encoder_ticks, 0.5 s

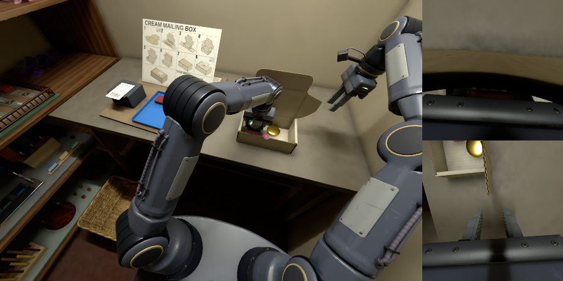R joints 3 46 13 29 -19 106 -89, 604 -269 168, -1 19 -98, 100 -1 -1, 34. L joints -42 51 -20 71 -10 57 31, 570 -28 22, 24 0 -97, -2 -100 0, 54. Torso joints 359. Base. Head 16 52. Camera 46 19 546, 59 17 -79, 28 -96 0
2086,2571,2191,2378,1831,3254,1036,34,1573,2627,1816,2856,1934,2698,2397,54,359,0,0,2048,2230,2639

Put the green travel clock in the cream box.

2086,2571,2191,2378,1831,3255,1036,34,1575,2629,1816,2857,1934,2694,2397,69,359,0,0,2048,2229,2639
